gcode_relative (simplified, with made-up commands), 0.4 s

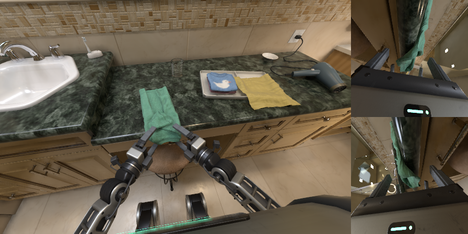R 376 -56 -4, 80 58 -14, -12 -9 -99, 101. L 374 42 -3, 83 -53 -14, 12 -8 99, 103. Base. Head -8 50. Camera 116 -11 430, 64 -9 -77, -14 -99 0

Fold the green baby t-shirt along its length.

T1 G91 G1 X1.1 Y0.7 Z-0.4
T2 G91 G1 X1.4 Y-1.2 Z-0.4
